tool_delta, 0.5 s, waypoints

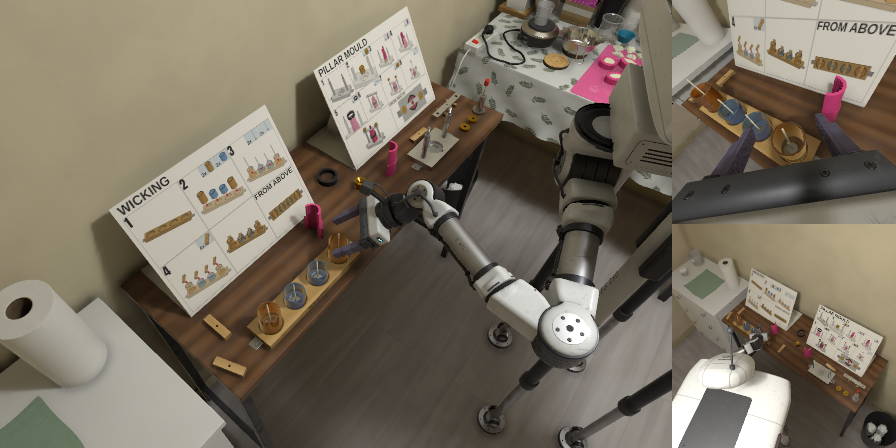R 7 863 630, -80 59 -1, -1 0 100, 83. Base. Camera 961, 0 79 61, 100 0 0

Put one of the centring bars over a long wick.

R527507475502500498500 B500500500
